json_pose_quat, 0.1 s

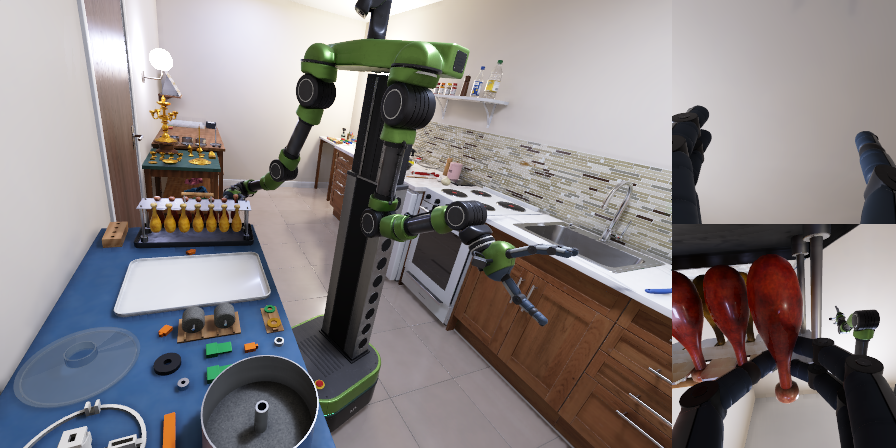R 289 -463 126, 30 96 0, -96 30 -1, 9, tips 0 -14 144, 12 14 146, -12 10 146. L 192 729 377, 22 97 8, 2 8 -100, 126, tips 0 75 145, 12 -74 147, -12 -74 147. Base. Camera 864 795 652, -65 -66 -39, -75 65 15
{"right": {"position": [0.289, -0.463, 0.126], "rotation": [0.571, -0.421, 0.568, 0.418], "gripper": 0.009, "thumb": [0.000, -0.014, 0.144], "index": [0.012, 0.014, 0.146], "middle": [-0.012, 0.010, 0.146]}, "left": {"position": [0.192, 0.729, 0.377], "rotation": [0.730, -0.675, 0.074, -0.081], "gripper": 0.126, "thumb": [0.000, 0.075, 0.145], "index": [0.012, -0.074, 0.147], "middle": [-0.012, -0.074, 0.147]}, "base": [0.000, 0.000, 0.000]}

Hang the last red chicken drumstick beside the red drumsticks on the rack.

{"right": {"position": [0.296, -0.440, 0.128], "rotation": [0.567, -0.420, 0.571, 0.419], "gripper": 0.000, "thumb": [0.000, 0.005, 0.134], "index": [0.012, -0.005, 0.137], "middle": [-0.012, -0.007, 0.138]}, "left": {"position": [0.192, 0.730, 0.377]}}
